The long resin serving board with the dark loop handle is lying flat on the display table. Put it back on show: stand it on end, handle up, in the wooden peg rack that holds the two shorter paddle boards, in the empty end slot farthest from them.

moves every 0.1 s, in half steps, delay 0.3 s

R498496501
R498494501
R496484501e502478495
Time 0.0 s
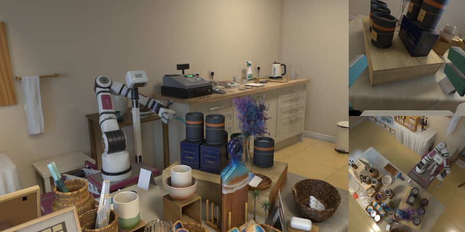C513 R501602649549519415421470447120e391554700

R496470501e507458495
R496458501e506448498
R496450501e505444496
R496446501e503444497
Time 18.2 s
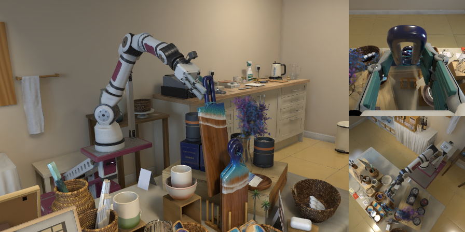C513 R528541517554554435423501437046e450496631

R492496501
R490498502
R489500500
R489500500
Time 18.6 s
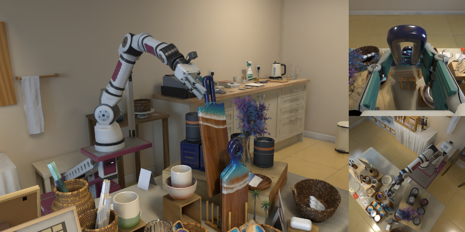C513 R528541517554554435423500437046e450496631

R487500499
R487500500
R492502501
R498502501
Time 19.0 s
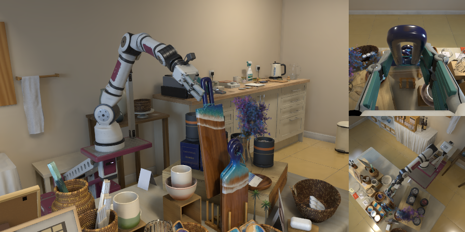C513 R526542517554554435423500437046e448496631

R499504498
R499504498
R498504501
R498502501
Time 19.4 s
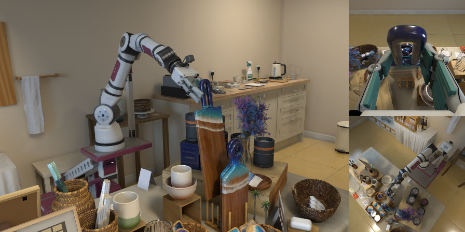C513 R525544516554554435423500437046e448495630

R498504501500500500500
R500504500
R500504500
R497494503
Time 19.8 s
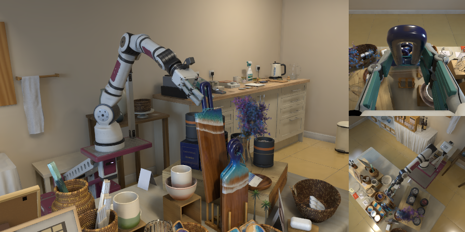C513 R525546516553554435423500437046e448495629

R497494503
hold
hold
hold
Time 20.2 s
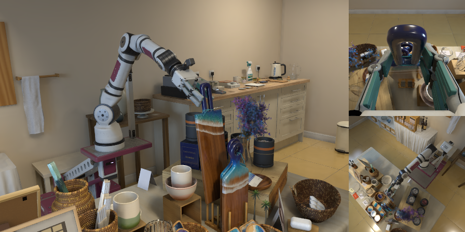C513 R525547516553554435423500437046e448496629

hold
R496492506
R493494509
R491494510
R491496510
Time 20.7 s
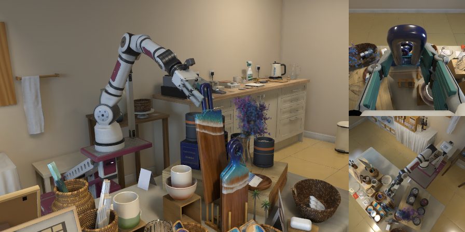C513 R525547516553554435423500437046e448496629

hold
R495500504
R497502503
R496502501
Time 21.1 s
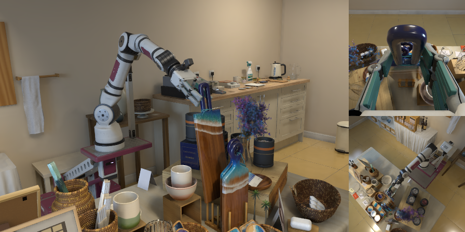C513 R524547517554553435423500436046e446495630

R496500501503502501500
hold
hold
hold
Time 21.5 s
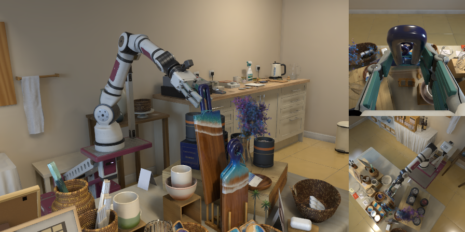C513 R524549517554554435423500437046e446495630

hold
hold
R494494502
R494494500
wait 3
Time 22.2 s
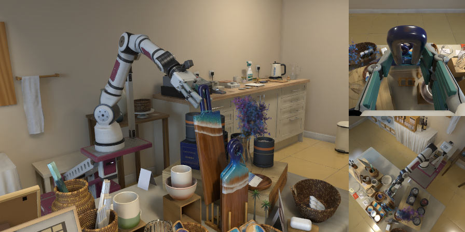C513 R524549517553554435422500437046e446495630

R505496492503500503500
R517498481507500506500
R526504471510500509500
R529512468510500509500
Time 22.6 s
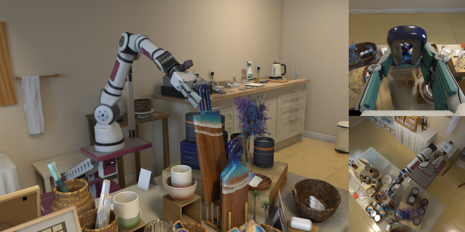C513 R524549517553554435422501437046e446495630

R527524469507500508500
R521530475504500505500
R515536482503500503500
R510538486503500503500
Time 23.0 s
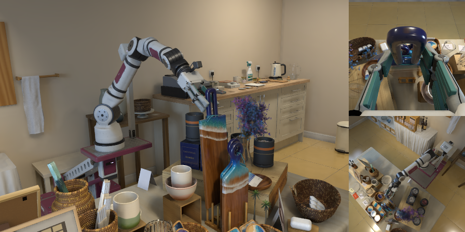C513 R530552510549564440422501437046e458501625

R505536492
R500530496500500500500
R498522501500500500500
R498514501
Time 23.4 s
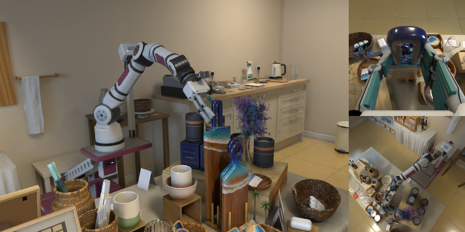C513 R533561506547567443422500437046e464508619

R496504501
hold
hold
hold
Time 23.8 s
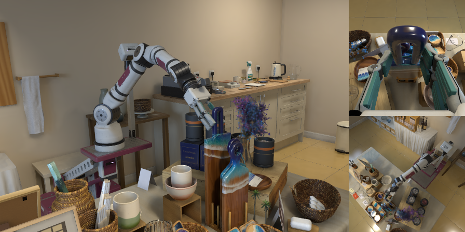C513 R534566506547567443422500437046e466509617

R498494501500500500500
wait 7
R498496501500500500522
hold
hold
hold
R495494504500500500540
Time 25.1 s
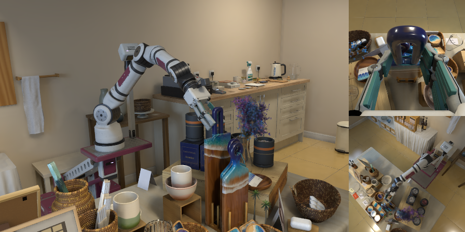C513 R534566506547567443422500437047e466509617

R491488510500500500540
R485476518500500500540
R478460527500500500518
R471450536
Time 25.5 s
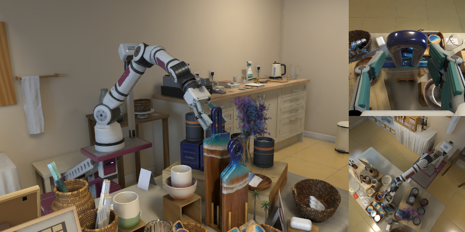C513 R534566506547567443422500437079e466509618

R466440540
R466438540
R467442538
R472450534
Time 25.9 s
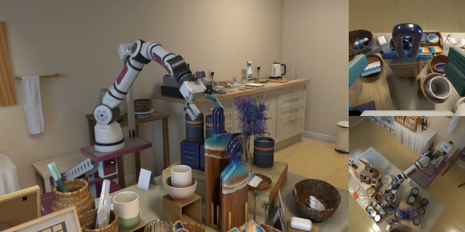C513 R529559511547567443422500437120e461504623

R479462525
R487474516
R492488507
R497494503
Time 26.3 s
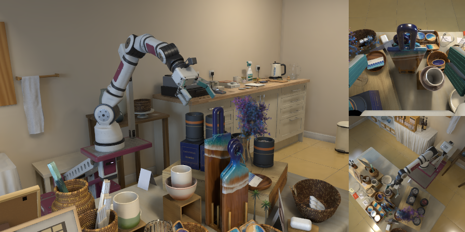C513 R523548519547567443422500437120e453498631

hold
hold
hold
hold
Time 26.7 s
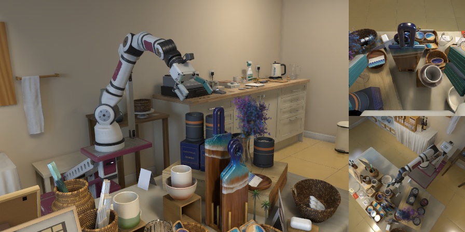C513 R521545521547568443422500437120e451496633

hold
R499494503
hold
hold
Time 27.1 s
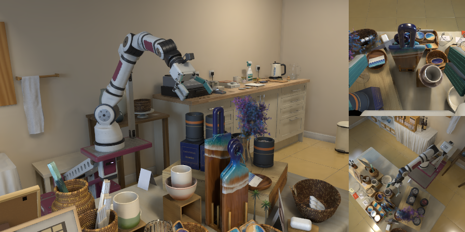C513 R521545521547568443422500437120e451496633

hold
R498496501
hold
hold
